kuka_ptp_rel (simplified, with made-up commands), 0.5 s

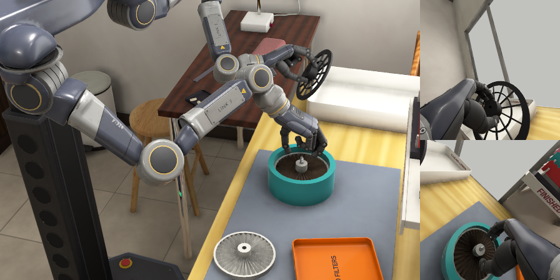R joints -10 58 -54 67 17 -79 48, 568 113 124, 0 0 -100, 98 20 0, 50, tips 15 15 124, 24 80 126, 6 79 125, -10 40 66, -22 39 60. L joints 69 85 -133 112 -25 -87 150, 516 395 195, 78 24 -58, -34 -61 -72, 32, tips 14 -22 125, 24 -68 125, 5 -69 125, -10 -43 56, -22 -42 51. Torso joints 616. Base. Camera 818 -1031 972, -33 75 -57, 93 36 -6

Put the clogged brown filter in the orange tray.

R: PTP_REL {A1 -0.15, A2 0.00, A3 0.02, A4 -0.21, A5 -0.05, A6 0.14, A7 0.05}
R: GRIP(49.6)
L: GRIP(17.2)
